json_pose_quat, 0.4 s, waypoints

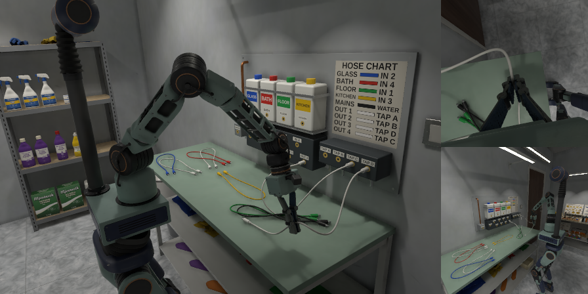R 424 -343 128, 2 -31 -95, -100 -9 0, 4. Base. Camera -195 -960 700, 48 82 -32, 85 -52 -6
{"arm": {"position": [0.424, -0.343, 0.128], "rotation": [0.106, 0.731, -0.665, 0.113], "gripper": 0.004}, "base": [0.000, 0.000, 0.000]}

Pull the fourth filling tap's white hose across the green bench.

{"arm": {"position": [0.424, -0.342, 0.075], "rotation": [0.105, 0.730, -0.666, 0.115], "gripper": 0.001}}
